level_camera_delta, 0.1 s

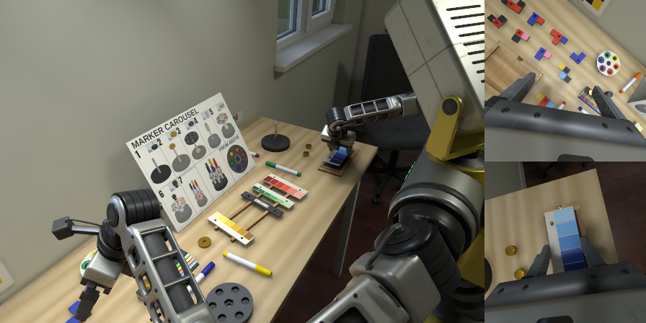R 350 687 1082, 28 85 44, 84 1 -55, 57. L -271 511 380, -50 87 6, 12 0 99, 110. Base. Camera 732, -2 56 83, 100 3 0

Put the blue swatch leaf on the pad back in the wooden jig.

R501503500500500500492 L500500500
